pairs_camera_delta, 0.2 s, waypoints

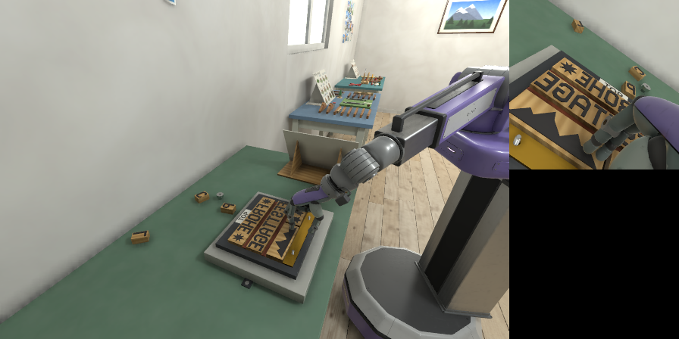R 130 159 669, -4 92 38, -89 -21 41, 37, tips 14 21 122, 23 72 123, 6 74 123, -8 30 71, -18 31 62. Base. Camera 536, -1 -88 -48

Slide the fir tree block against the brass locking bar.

position x=+0 y=-14 z=-8 rotation rx=+0.0 ry=-0.1 rz=+0.0 grip=+3 thumb thumb_x=+0 thumb_y=-1 thumb_z=+0 index index_x=+0 index_y=+3 index_z=+0 middle middle_x=+0 middle_y=+2 middle_z=+0 ring ring_x=+0 ring_y=+2 ring_z=+5 little little_x=+0 little_y=+1 little_z=+5 | base forward=+0 left=+0 turn_left=+0.0
